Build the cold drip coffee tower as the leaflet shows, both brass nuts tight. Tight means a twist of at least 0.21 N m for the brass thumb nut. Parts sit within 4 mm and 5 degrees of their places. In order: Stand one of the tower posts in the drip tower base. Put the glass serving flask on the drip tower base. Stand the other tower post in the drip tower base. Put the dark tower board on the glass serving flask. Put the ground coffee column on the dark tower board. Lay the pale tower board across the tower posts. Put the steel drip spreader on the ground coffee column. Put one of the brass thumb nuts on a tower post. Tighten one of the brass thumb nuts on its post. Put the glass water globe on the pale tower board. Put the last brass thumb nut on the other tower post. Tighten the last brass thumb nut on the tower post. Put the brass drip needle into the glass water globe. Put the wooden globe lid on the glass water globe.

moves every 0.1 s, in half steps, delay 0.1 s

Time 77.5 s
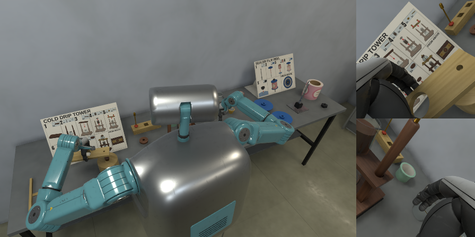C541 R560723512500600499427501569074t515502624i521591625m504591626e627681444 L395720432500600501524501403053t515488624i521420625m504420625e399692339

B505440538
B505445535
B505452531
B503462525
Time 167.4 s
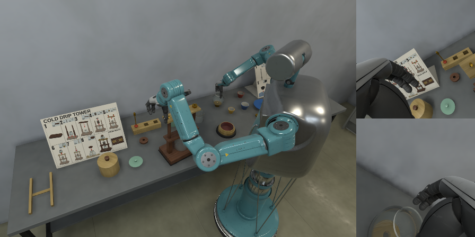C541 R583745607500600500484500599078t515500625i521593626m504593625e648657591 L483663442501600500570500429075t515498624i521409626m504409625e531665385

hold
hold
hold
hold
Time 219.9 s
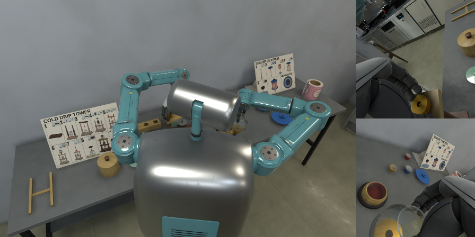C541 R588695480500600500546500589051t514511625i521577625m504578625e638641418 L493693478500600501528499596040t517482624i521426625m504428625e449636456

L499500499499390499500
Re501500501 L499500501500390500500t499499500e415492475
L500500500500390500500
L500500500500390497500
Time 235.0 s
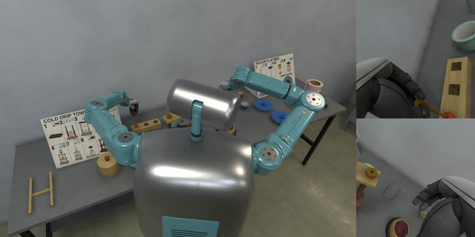C541 R563670482502600499483501599075t515502624i521591626m504591625e631633424 L434735531501600500465500406010t516467625i521442626m504442625e413661443

Lt499500500i500501500m500505500
Li500500499m500505500
Lt500493498i499506498m500501499
Lt501488497i499509498
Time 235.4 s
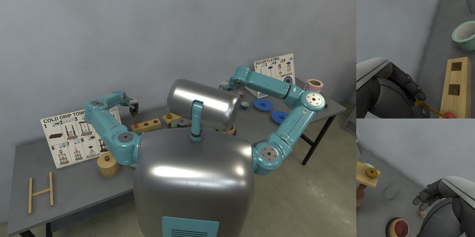C541 R563670482502600499483501599075t515502624i521591626m504591625e631633424 L434734531501600500465500406007t515467625i521444626m504447626e413661443

L500486500t501488497i499508498
L500460500m500502499e493470499
L500434500
L501424499i500509497
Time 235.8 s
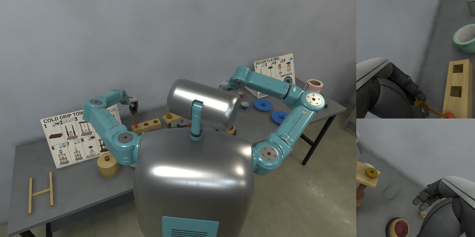C541 R563670482502600499483501599075t515502624i521591626m504591625e631633424 L434729531501600500466500406006t514466625i521444626m504445625e412659442

L513422493t502488496m500503498
L527418487t502487496i499510496
L541414479
L554410471
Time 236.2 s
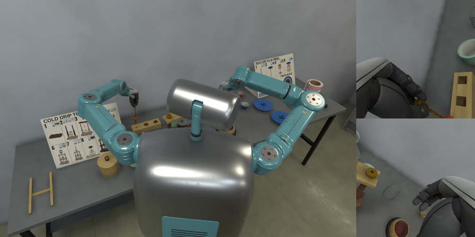C541 R563670482502600499483501599075t515502624i521591626m504591625e631633424 L438713529500600500466500406005t514465624i522444626m504446625e409650440

Re500500500 L561408467t503487496e493444484
L562408466e500444489
L562410466
L561410467
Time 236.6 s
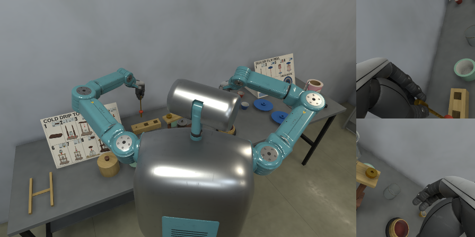C541 R563670482501600499483501599075t515502624i521591626m504591625e631633424 L452691521500600500466501406005t515465624i521444626m504446625e407636436

R500498500 L562408469
L563408467
L563408467e520452497
L561410467e525446497
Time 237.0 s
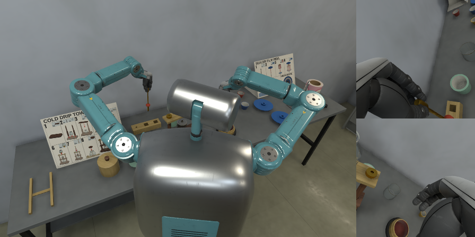C541 R563670482502600499483501599075t515502624i521591626m504591625e631633424 L463675515501600500466501406005t515465624i521444626m504446625e409630435

L561410467
L562410466
L562408466
L561408467
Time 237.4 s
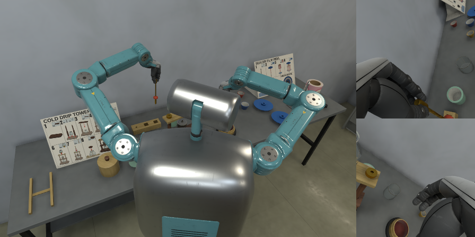C541 R563670482502600499483501599075t515502624i521591626m504591625e631633424 L478653507500600500466500406005t515465624i521444626m504446624e416617435

L563410467e548446497
L565412466
L570416463
L576424460
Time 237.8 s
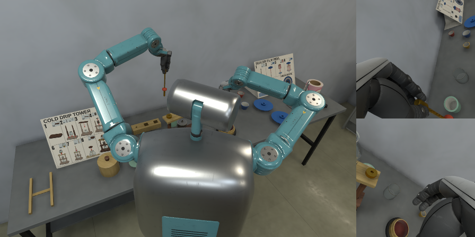C541 R563670482502600499483501599075t515502624i521591626m504591625e631633424 L491635500500600500466500406005t515465624i521444626m504446624e427607434

L582444457
L586470453t503487496i499511496m500501500e557464494
L573504460
L548538474
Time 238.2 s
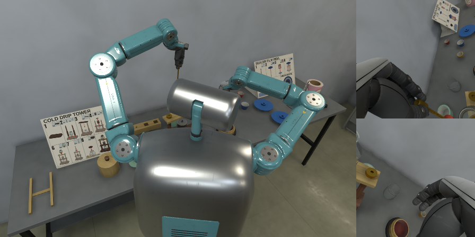C541 R563670482502600499483501599075t515502624i521591626m504591625e631633424 L508628491500600500466500406005t515465624i522444626m504446625e438600433

L521560490
L506568497
R500500500 L499570499e486516509
L499570499e487514507
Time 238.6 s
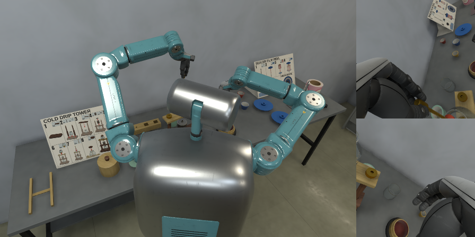C541 R563670482502600499483501599075t515502624i521591626m504591625e631633424 L511642489500600500466500406005t515465624i522444626m504446625e436603435

L500564500
L500558500
L499542501
hold
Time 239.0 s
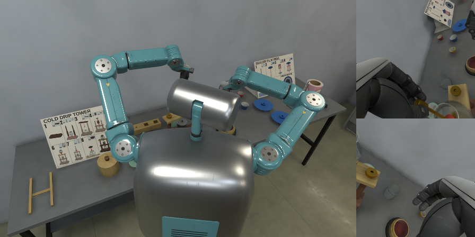C541 R563670482501600499483501599075t515502624i521591626m504591625e631633424 L511653489500600500466500406005t515465624i522444626m504446625e434606437

hold
L501500499
hold
hold
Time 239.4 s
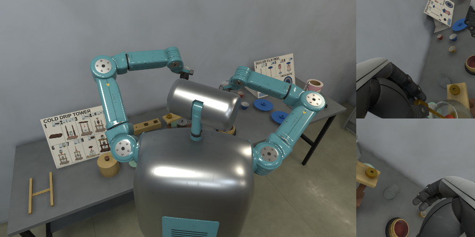C541 R563670482501600499483501599075t515502624i521591626m504591625e631633424 L511654489501600500466500406005t515465624i522444626m504446625e434606437

L499502499503500500500
L499504499506500497500
L496506499507500496500
L496506499506500497500
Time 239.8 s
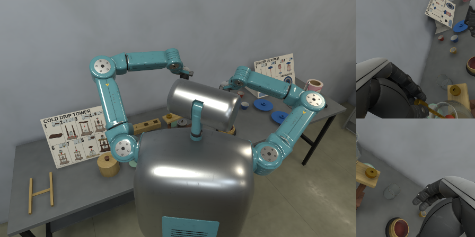C541 R563670482501600499483501599075t515502624i521591626m504591625e631633424 L510655489502600503465504406005t515465624i522444626m504446625e433606437

L499502499503500497500
L500500500
hold
hold
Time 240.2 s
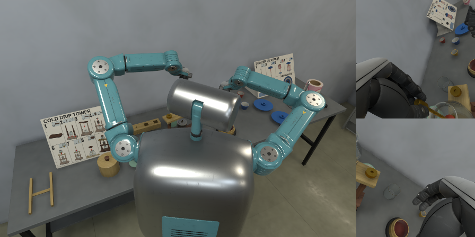C541 R563670482501600499483501599075t515502624i521591626m504591625e631633424 L510655489503600505465505406005t515465624i522444626m504446625e432607437

L500510500
L501520501501500499500
L500526503
L499528501
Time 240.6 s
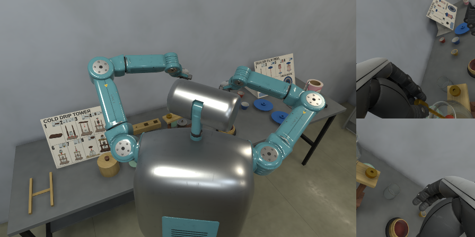C541 R563670482502600499483501599075t515502624i521591626m504591625e631633424 L510658489504600505466506406005t515465624i522444626m504446625e431608438

L500530500e501504504
L500532500t504487496i499512495e503502503
L501532499
L500530500
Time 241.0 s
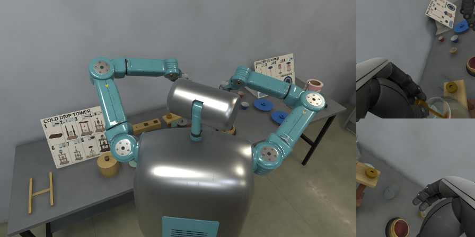C541 R563670482501600499483501599075t515502624i521591626m504591625e631633424 L510665489504600505465506406005t515465625i522444626m504446625e431609438

L500520500
hold
hold
hold
hold
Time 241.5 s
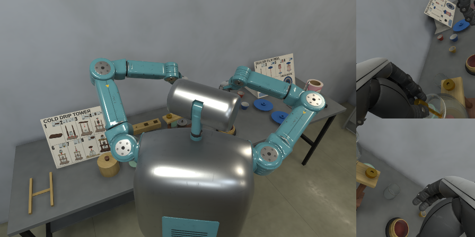C541 R563670482502600499483501599075t515502624i521591626m504591625e631633424 L510667489504600505465506406006t515465624i522444626m504446625e431610439

Lt502494498i499506498
Lt500501500i500501500m500501500
Li500499500m500499500
Lt500501500i500498500m500498500
Lt500502500i500498500m500497500
L500496500t500503500i500497500m500496500
L500472500t500507500i500491499m500490500
L497452503t500512500i499487499m500486500
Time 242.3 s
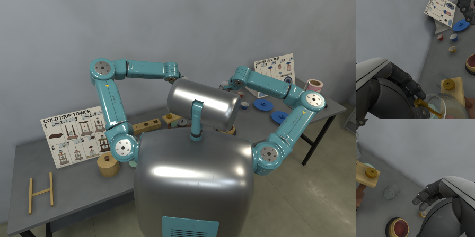C541 R563670482502600499483501599075t515502624i521591626m504591625e631633424 L510667489504600505466506406013t515469625i522440626m504442625e431610439

L482464513t500515499i499484499m500485500
L463494526t500517500i499483500m500483500
L448534536499500501500t501518500i500483500m500482500
L439564541t501517500i500484500m500482500e466536506
